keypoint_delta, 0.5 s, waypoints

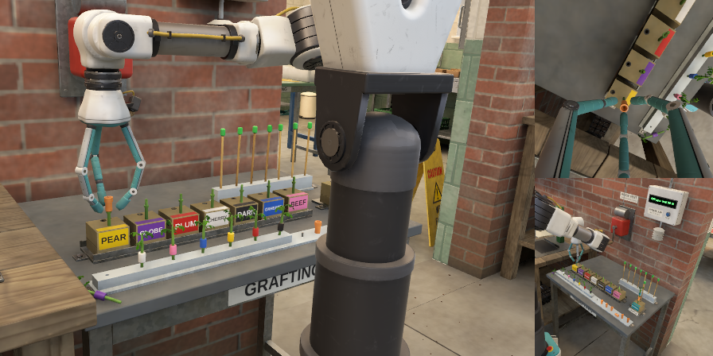R -270 302 872, 0 100 0, 60 0 -80, 28, tips 0 -20 200, 18 10 199, -17 10 199. Camera 401, 1 27 96, 100 -5 0

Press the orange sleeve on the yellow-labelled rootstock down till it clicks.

R511476486503500497497500504t500500500i500500500m500500500
